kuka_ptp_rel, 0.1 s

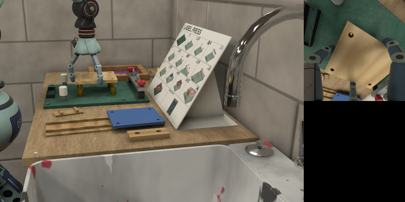R joints -22 11 132 -6 29 27, 307 133 71, 0 0 -100, 100 1 0, 131, tips 0 -57 149, 73 36 146, -74 37 145. Torso joints 268. Base. Camera 266 -1184 391, 20 93 -30, 98 -21 1

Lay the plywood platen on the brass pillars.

PTP_REL {A1 0.04, A2 0.67, A3 0.08, A4 -0.13, A5 -0.74, A6 0.11}
GRIP(116.6)
SET_index({index_x 0.0, index_y 1.1, index_z 0.0})
